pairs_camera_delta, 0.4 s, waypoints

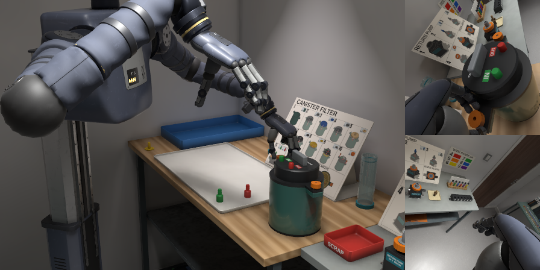R 51 -59 889, 1 95 31, 95 8 -29, 96, tips 15 -12 123, 21 106 124, 4 106 125, -13 107 122, -28 104 102. L 255 69 1538, 1 95 31, -86 -15 48, 29, tips 17 -22 124, 24 -65 125, 6 -67 125, -10 -43 56, -22 -42 51. Base. Camera 1578, -1 -95 -31

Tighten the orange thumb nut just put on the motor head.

R: position x=-1 y=+0 z=+1 | L: position x=-2 y=+1 z=+3 rotation rx=-0.1 ry=-5.6 rz=-1.8 grip=+4 thumb thumb_x=-1 thumb_y=+0 thumb_z=+0 index index_x=+0 index_y=-5 index_z=+0 middle middle_x=+0 middle_y=-3 middle_z=+0 ring ring_x=+0 ring_y=+3 ring_z=+5 little little_x=+0 little_y=+1 little_z=+4 | base forward=+0 left=+0 turn_left=+0.0
